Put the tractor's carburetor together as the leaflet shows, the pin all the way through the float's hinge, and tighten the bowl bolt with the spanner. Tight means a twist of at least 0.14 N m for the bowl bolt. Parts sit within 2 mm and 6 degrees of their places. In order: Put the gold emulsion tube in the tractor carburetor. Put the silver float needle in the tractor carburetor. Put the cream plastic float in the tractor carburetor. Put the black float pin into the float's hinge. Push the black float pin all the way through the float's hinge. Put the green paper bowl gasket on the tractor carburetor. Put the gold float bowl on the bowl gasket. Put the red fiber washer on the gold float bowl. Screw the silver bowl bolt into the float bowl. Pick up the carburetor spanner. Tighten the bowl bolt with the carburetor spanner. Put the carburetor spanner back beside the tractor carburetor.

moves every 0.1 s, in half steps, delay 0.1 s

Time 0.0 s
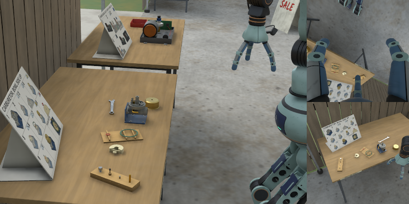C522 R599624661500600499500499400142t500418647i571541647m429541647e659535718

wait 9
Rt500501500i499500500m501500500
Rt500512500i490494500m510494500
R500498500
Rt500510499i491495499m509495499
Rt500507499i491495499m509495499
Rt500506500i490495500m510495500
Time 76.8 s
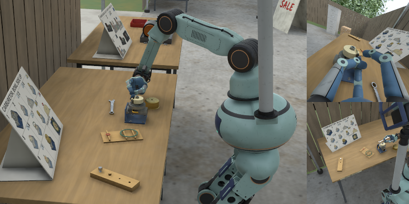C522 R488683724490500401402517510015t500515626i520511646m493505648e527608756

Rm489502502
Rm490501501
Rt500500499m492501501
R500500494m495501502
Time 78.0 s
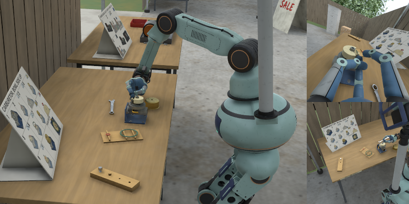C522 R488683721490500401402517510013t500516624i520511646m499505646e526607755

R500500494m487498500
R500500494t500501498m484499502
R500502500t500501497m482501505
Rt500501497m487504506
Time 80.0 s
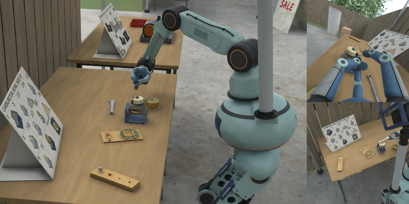C522 R491675738490500401402518510016t500516622i520511646m493504647e532605762

R487526464
R484530455
R486528454t500500501
R490520461
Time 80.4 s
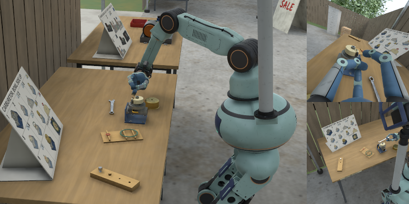C522 R489681730490500401402518510016t500516622i520511646m493504647e529608759

R493512472
R493506475t500499501
R496504477t500499502
R498502487
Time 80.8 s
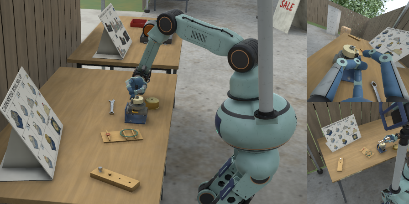C522 R487683723490500401402518510015t500516624i520511646m493504647e527609756

R498500496t500500502
hold
Rt500501498
hold
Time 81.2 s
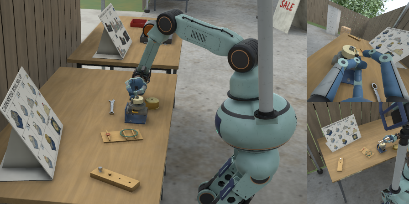C522 R487683722490500401402518510015t500516625i520511646m493504647e526608755

hold
Rt500500499
R499500499
R498500496
R500500494
R500500494t500499501
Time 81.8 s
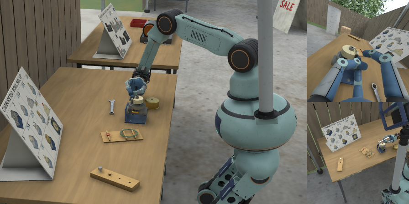C522 R487683722490500401402518510016t500517623i520511646m493504647e526608755

R500500494
R500500494t500500501
R500500494t500500501
R500500494t500500502
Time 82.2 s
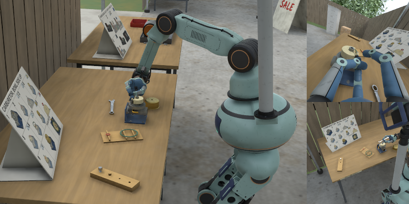C522 R487683721490500401402518510015t500516624i520511646m493504647e526608754

R500500492t500500501m499500500
R500500500t500500498m498500500
Rm497501501
Rt500500497
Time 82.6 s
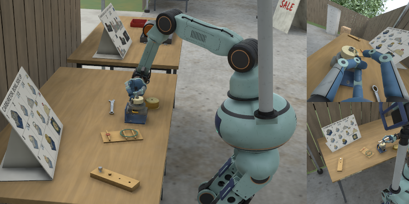C522 R487683720490500401402518510015t500516625i520511646m494503646e526608754

Rm499501501
Rm500501501
hold
R503498508m501501501
R507494528t500500501m501501501
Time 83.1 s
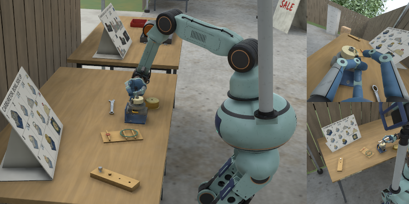C522 R487683720490500401402518510015t500516622i520511646m493504647e526608754

R511486546m501500500
R513476556t500500501m500499499
R513470556t500500501
R512472552t500500502
